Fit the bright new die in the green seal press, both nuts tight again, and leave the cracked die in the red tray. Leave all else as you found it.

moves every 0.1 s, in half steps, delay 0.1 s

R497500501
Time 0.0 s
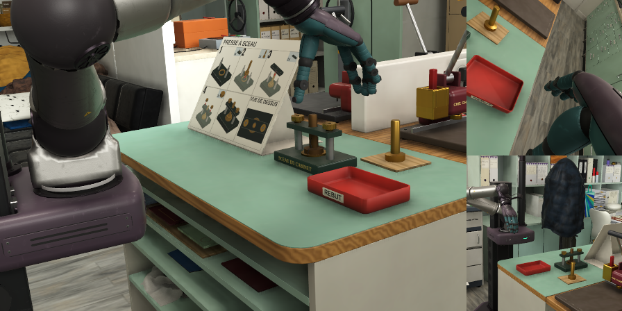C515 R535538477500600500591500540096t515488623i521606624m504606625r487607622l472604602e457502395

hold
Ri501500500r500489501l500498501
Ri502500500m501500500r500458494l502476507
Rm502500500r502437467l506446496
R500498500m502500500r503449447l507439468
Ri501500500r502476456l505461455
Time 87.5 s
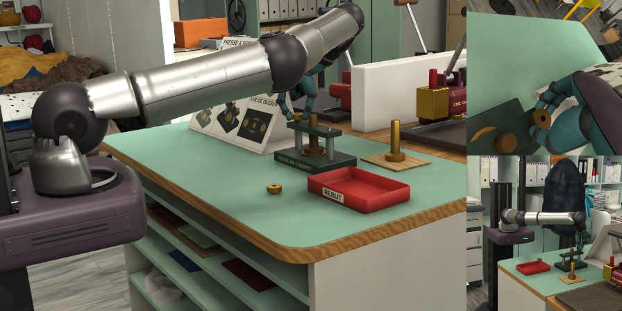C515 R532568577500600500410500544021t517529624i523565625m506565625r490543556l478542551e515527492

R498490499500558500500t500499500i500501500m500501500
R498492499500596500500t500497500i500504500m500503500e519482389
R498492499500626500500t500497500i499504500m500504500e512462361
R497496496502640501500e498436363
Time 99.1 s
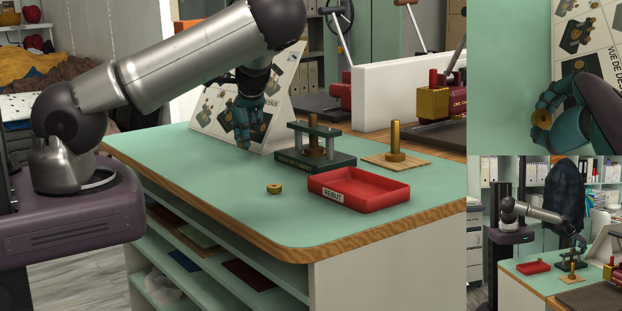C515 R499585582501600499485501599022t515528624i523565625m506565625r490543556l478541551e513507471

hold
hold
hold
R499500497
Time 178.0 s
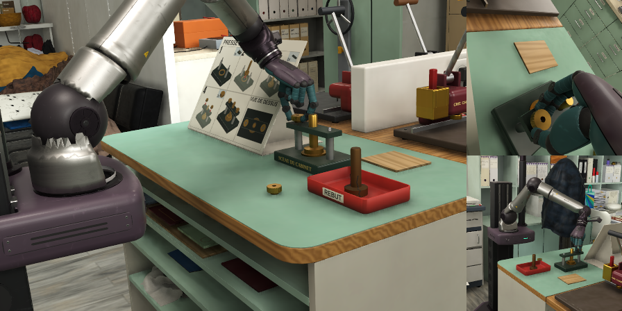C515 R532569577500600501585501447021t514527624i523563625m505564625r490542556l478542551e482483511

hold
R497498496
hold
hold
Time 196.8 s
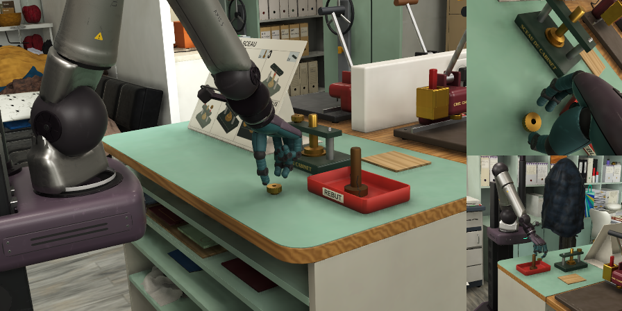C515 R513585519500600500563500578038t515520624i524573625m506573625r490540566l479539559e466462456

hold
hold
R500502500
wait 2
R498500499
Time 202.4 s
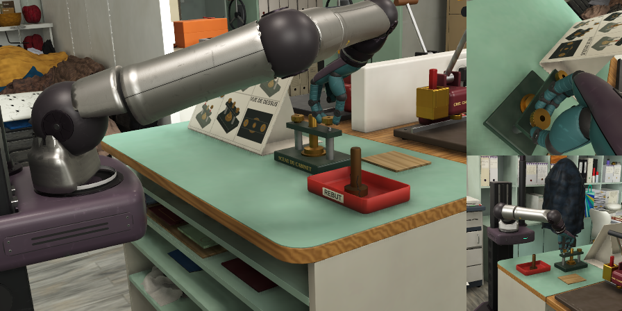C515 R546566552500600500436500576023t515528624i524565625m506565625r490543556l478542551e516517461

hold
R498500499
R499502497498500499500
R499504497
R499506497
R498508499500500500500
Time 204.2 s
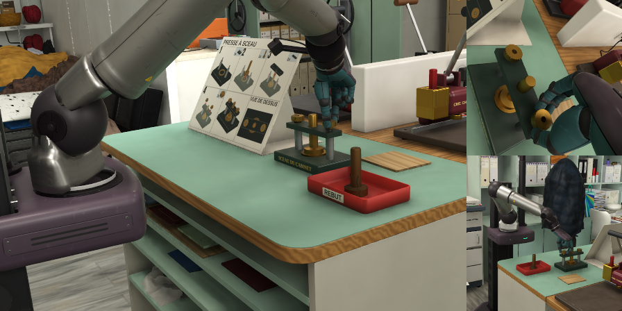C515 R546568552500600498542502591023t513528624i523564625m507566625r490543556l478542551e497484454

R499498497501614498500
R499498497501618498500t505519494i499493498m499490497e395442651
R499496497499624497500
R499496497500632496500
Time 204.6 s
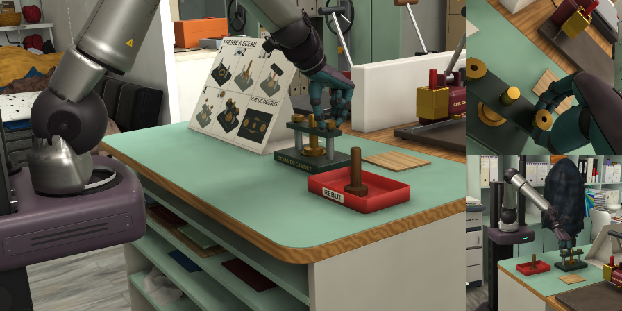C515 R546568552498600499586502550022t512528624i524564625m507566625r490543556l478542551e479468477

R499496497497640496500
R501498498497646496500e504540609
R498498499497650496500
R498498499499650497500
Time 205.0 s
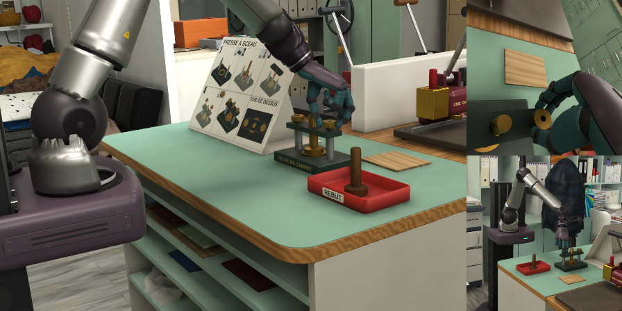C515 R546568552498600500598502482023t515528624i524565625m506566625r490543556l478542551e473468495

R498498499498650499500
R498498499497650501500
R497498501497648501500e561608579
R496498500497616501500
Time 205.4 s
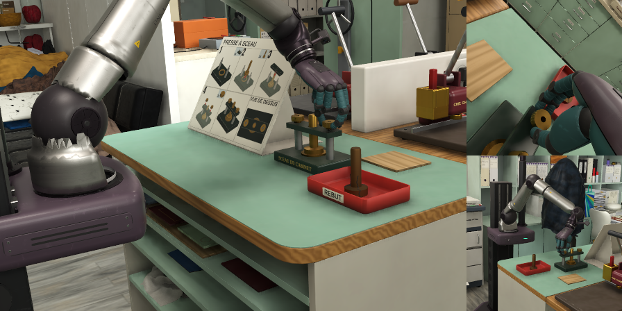C515 R547568552500600501556501417023t515528624i524564625m506565625r490543556l478542551e478479510

R496498500499574502500
hold
hold
hold
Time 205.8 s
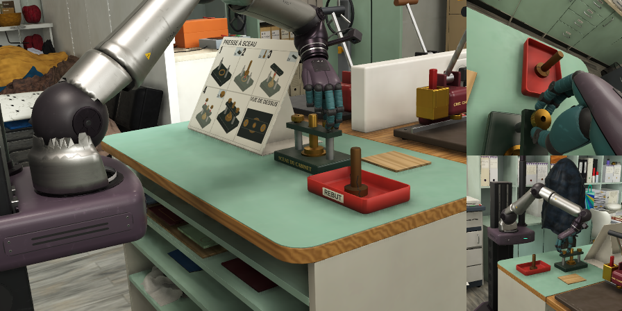C515 R547568552500600500509500400023t515528624i524565625m506566625r490543556l478542551e485490516

hold
R496494498502492501500t502517496m500491497
R496492498502478501500t501508498i500496499m500496498
R496492498502444501500t500499500i500501500m500501500
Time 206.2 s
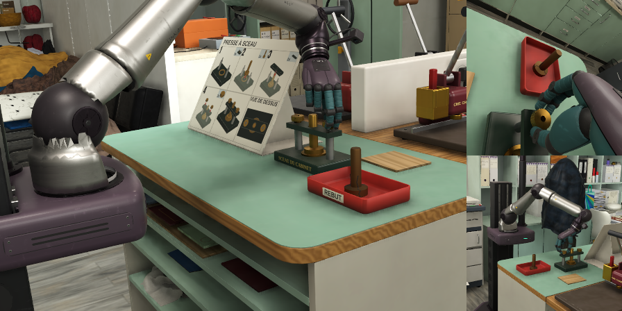C515 R546568552500600500509500400023t515528624i524565625m506566626r490543556l478542551e485490516

R498492499500406500500t499497500i500503500m500503500
R499492497500378500500t499497500i499503500m500503500
R499496497500364500500e452414425
R497498496500358500500i500501500m500501500
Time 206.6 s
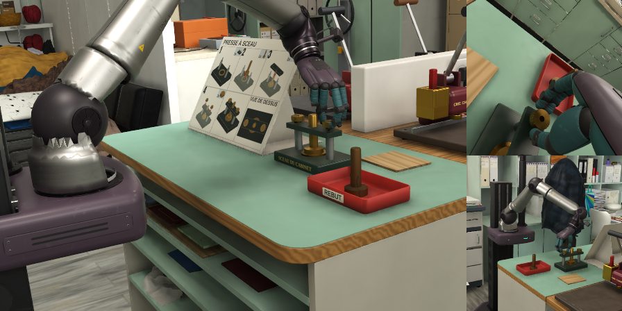C515 R546567552499600500552501415029t515525624i524568625m506569626r490543556l478542551e480482512

R496498498500356500500t500499500r500498502l501498502
R495498497500356500500
R495498497501356498500r500498502l500499503e483452398
R495500497501360498500r500500502
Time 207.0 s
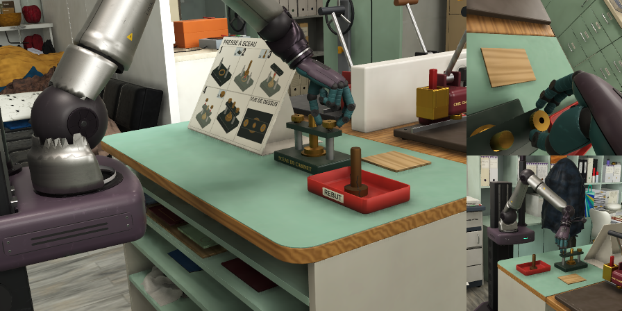C515 R546567552498600499596501473031t515524624i524569625m506570626r490541558l479540552e473470499

R496500498501364498500r500500502l500499502
R496498498503372499500i500501500r500501504l501498503
R499498497503380499500r500500504l501499503e578530364
R502496496503386499500r500500504l501499503
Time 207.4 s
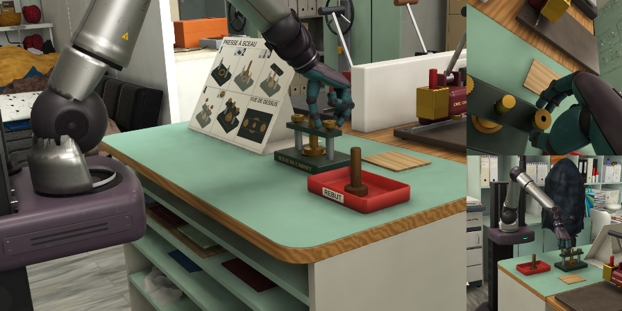C515 R546567552499600498590502543031t515524624i524569625m506570626r490541561l479539556e475466483

R504494497504390500500
R504492497504386500500r500500502l500500502
R504490497506380501500
R504490495506370501500r500499501
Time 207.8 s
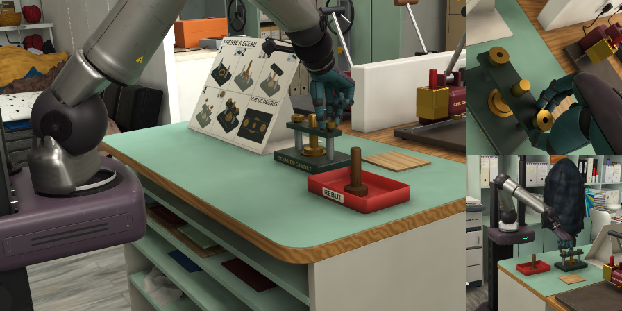C515 R545568552500600497551503586031t515524624i524570625m506570626r490541564l479539558e491477461

R505490494506362501500r500499501e615692443
R505494494505358503500e598678499
R503498495503356504500e580652555
R500504496503356504500
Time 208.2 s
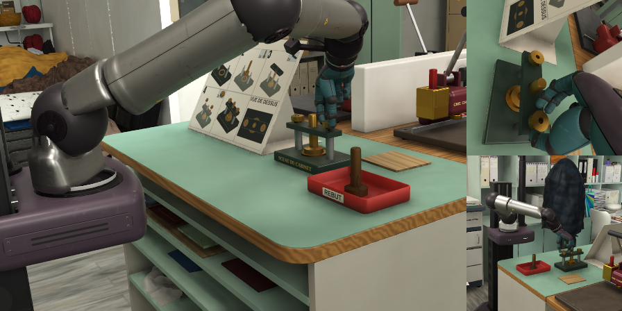C515 R546567552502600498483502598032t515523624i524570625m506570626r490540565l479539559e508503449

R497506496500358504500
R496504498502388505500
R496502498500430504500l500500501
hold
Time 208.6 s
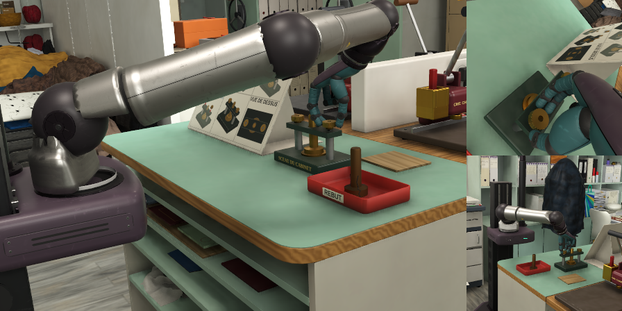C515 R546567552502600500424501565032t515523624i524570625m506570626r490540566l479539559e516518464

R497500496499488502500
hold
hold
R497500496500502500500t500504500i500497500m500496500
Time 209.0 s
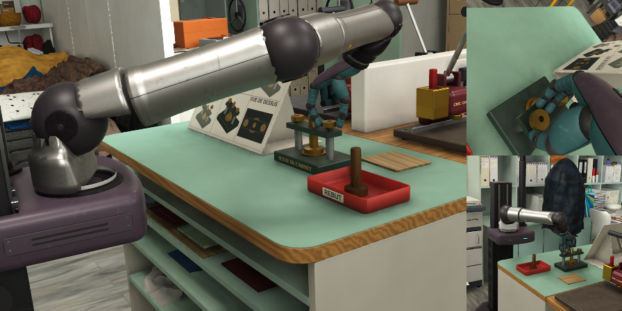C515 R546567552501600500419500558032t515523624i524570625m506570626r490540566l478539560e517520469

R497498496500506500500t500505500i500495500m500494500
R497498496500516500500t500505500m500494500
R496498498500530500500t500499500i500495500m500494500
R499498497500566500500i500495500m500499499e490480426
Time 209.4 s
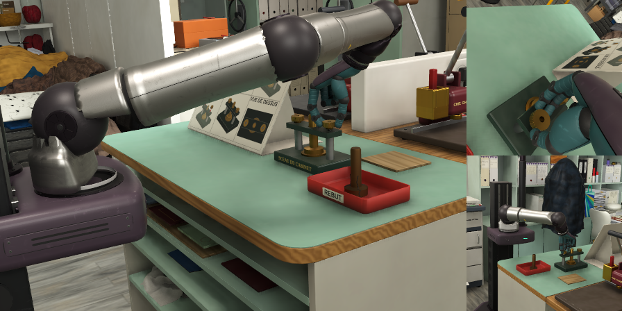C515 R546567552501600500421501561025t514525625i524566625m506565626r490540566l478539560e517519468

R499498497500604500500t501504499i500499500m500498499
R500498496500634500500t502515497i499497499m500494498r500500499l501500499
R499498497503650499500t503524493i498492497m499489496r500500497l501500497e438390398
R497498496503652499500t503529490i498487495m499485493
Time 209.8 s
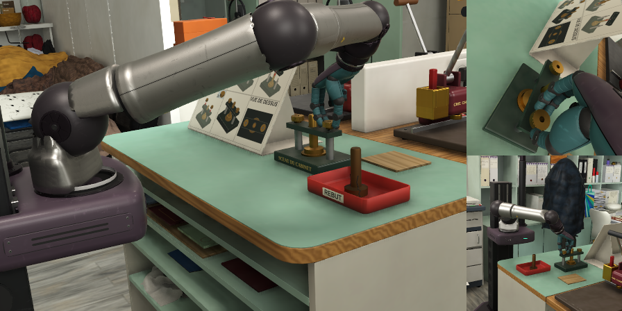C515 R546567552501600498462502592023t515527624i524565626m506564626r490540565l479539559e514514456

R496500498503650499500r500500497l501500497
R496500498503640499500i498487496r500500497l501500497
R496500498504632497500m500486494
R496500498504624497500r500500497l500500498e362344644
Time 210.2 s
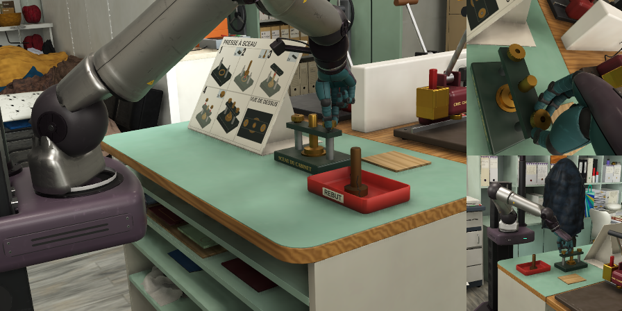C515 R546568552499600497537503593021t513528624i524563625m506564625r491540561l480539555e501490451

R497500496504620497500r500500497l500500498
R497498496504620497500
R497496496502622496500e398450648
R499496497502630496500t506527491m499484494r499501499l500501499
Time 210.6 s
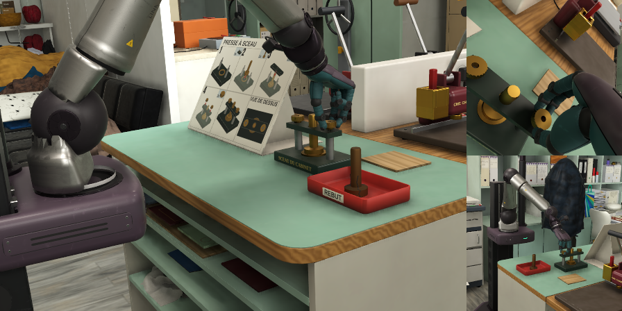C515 R546568552498600499585502553021t513529624i525563625m506565625r491540558l479539553e481469474

R499496497499640497500
R499496497499650497500
R499498497497656496500i497486495r500501499l500501499
R498498499497658496500e528566612
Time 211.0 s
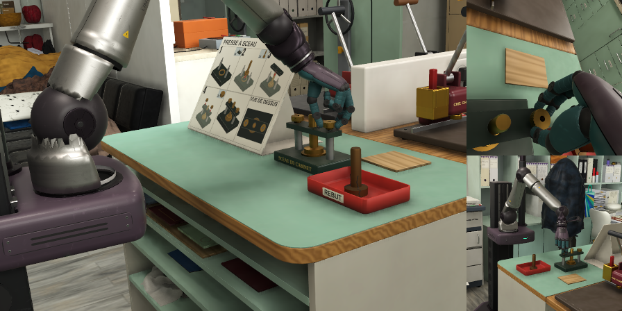C515 R546568552498600501599502483021t515528624i525564625m505563625r490540557l479540552e472467493

R496498498496658498500
R496498498496658498500m501487494r500502499l500501499
R496498498498658499500
R496498500497634501500
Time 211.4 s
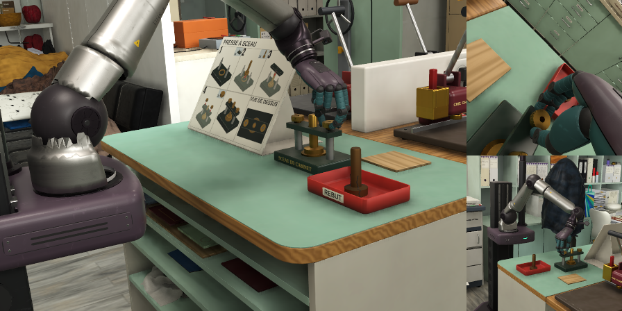C515 R546568552499600501554501416021t515527625i524563625m506563625r490542556l478541551e477477509

R496498500497590501500
hold
hold
hold
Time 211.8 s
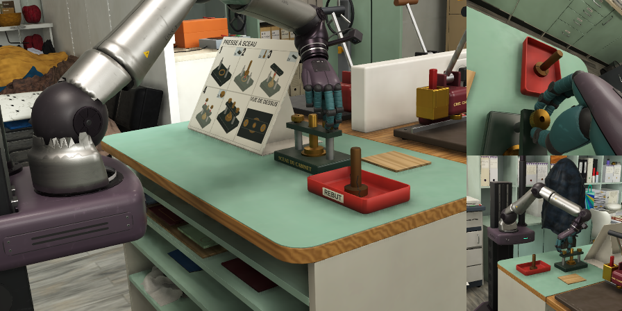C515 R546568552500600500509500400021t514528624i524563625m507564626r490543556l478542551e483489517

hold
Rt503520494i498490497m499489496
R498496499500496500500t501510497i499495498m499494498
R498494499500488500500t499500500i500499500m500499500
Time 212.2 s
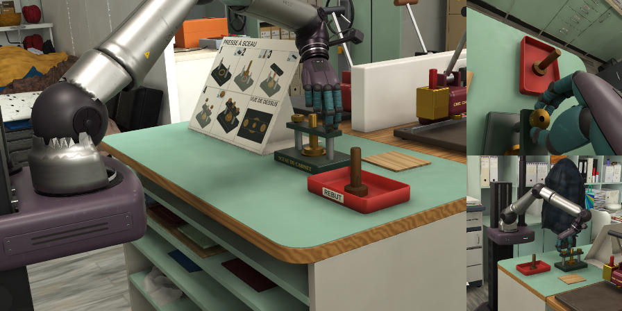C515 R546568552499600500507500400022t515528625i524564625m507564626r490543556l478542551e484490518

R499492497500462500500t500498500i500502500m501502500e486472482
R499492497500426500500t500496500i500503500m501504499e471444464
R499494497500390500500t500495500i499504500m500506499r500499502l500499501e458422444
R499496497500370500500t500497500i499504500r500497503l501497503
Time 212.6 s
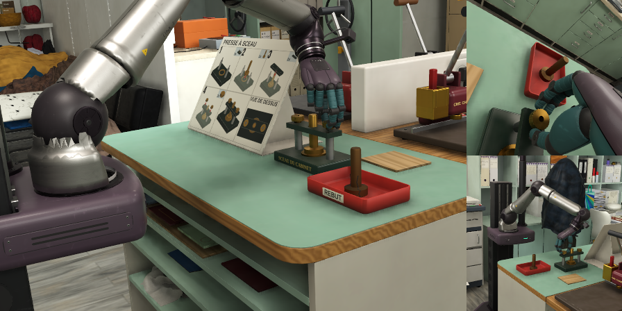C515 R546567552499600500529500404028t515524625i525567625m507568626r490543556l478542551e482486516

R499498497500360500500t500499500i499502500m499502500r500498506l501498505
R497498496500356500500t500501500r500499504
R496498498500354500500m500499500r500500503l500500502
R495498497501354498500t500501500r500500502l500500502
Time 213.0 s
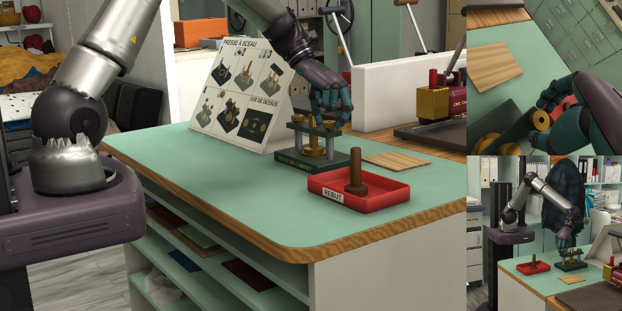C515 R547567552499600499585501448033t515523625i524570625m506571625r490540561l479539556e475474505

R495498497503358499500r500500502e493458396
R495498497503362499500r500500502
R497498496503370499500r500500502l500500502
R499498497503378499500r500500502
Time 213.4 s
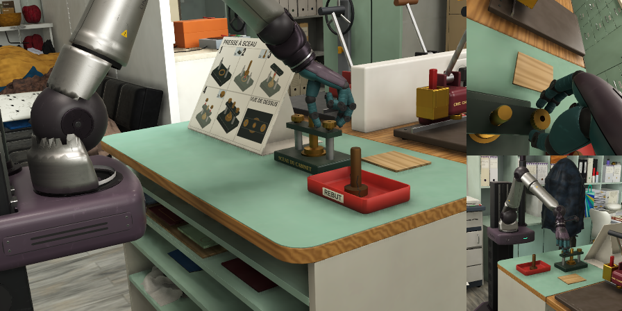C515 R546567552498600499598502520032t515523625i523570625m506570625r490540564l478539557e472466490

R502498496503386499500r500500502e590544357
R502496496503390499500l501500501
R504494497504390500500
R504490495504384500500
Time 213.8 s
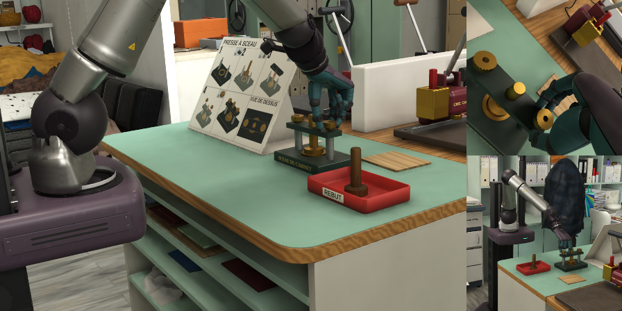C515 R545568552499600497569503573032t515523625i523570625m506570625r490540566l479539559e483470471

R504488495506376501500
R505490494506368501500e623692413
R505492494505362503500e609688469
R504498493503358504500e591666524
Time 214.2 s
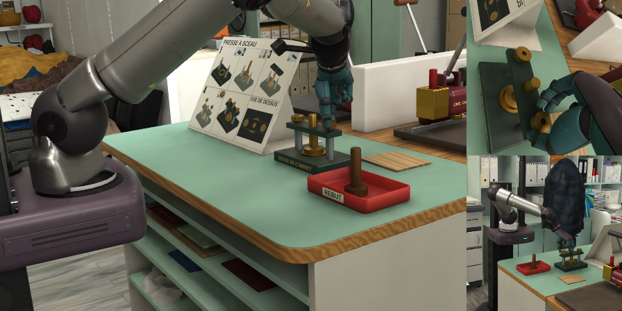C515 R546567552501600498511502599032t515523625i523570625m506570625r490540566l479539559e502492451

R501502494503354504500e572636576
R498506495503354504500
R497504496502370505500
R496504498500408504500
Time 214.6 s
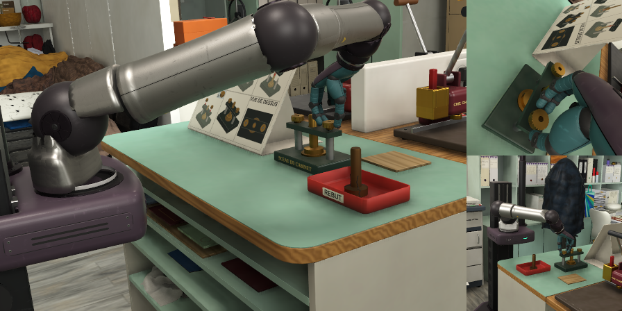C515 R546567552502600500440502580032t515523625i523570625m506570625r490540566l479539559e514514457

hold
hold
hold
hold
